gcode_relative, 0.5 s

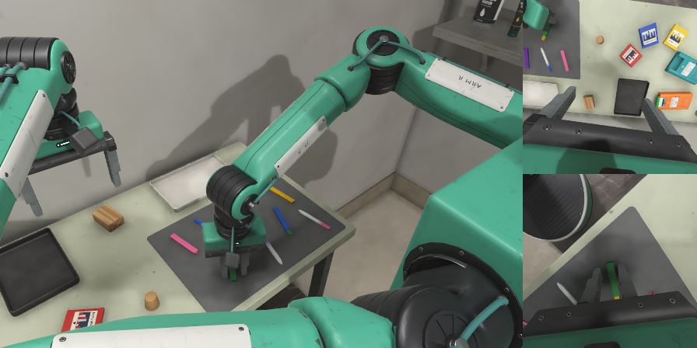R 422 222 27, 0 0 -100, 43 90 0, 27. L 547 434 249, 0 0 -100, 0 100 0, 110. Camera 16 495 684, 60 -48 -64, -60 -80 5

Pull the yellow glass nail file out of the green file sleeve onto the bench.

T1 G91 G1 X0.4 Y0.1 Z-6.4
